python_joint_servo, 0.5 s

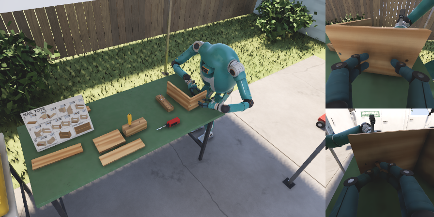R joints 45 39 -58 124 44 -23 86, 332 119 69, 17 96 -23, 99 -17 1, 0, tips 0 -9 145, 12 8 147, -12 5 146. L joints 6 38 14 117 110 -74 18, 360 201 75, 22 -94 -25, -98 -21 -4, 49, tips 0 34 145, 12 -32 147, -12 -32 147. Torso joints 423. Base. Camera 1545 1197 1359, -44 -58 -68, -83 56 5
right.servo_j([0.791, 0.679, -1.004, 2.172, 0.767, -0.398, 1.495])
right.gripper.move(0.000)
right.move_thumb(0.000, -0.009, 0.145)
right.move_index(0.012, 0.008, 0.147)
right.move_middle(-0.012, 0.005, 0.146)
left.servo_j([0.111, 0.655, 0.245, 2.041, 1.926, -1.298, 0.309])
left.gripper.move(0.049)
left.move_thumb(0.000, 0.034, 0.145)
left.move_index(0.012, -0.032, 0.147)
left.move_middle(-0.012, -0.032, 0.147)
torso.move(0.423)
base.move(0.000, 0.000, 0.000)

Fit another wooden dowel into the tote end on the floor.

right.servo_j([0.744, 0.647, -0.989, 2.161, 0.733, -0.375, 1.493])
right.move_thumb(0.000, -0.007, 0.144)
right.move_index(0.012, 0.004, 0.145)
left.gripper.move(0.050)
left.move_index(0.012, -0.033, 0.147)
left.move_middle(-0.012, -0.033, 0.147)
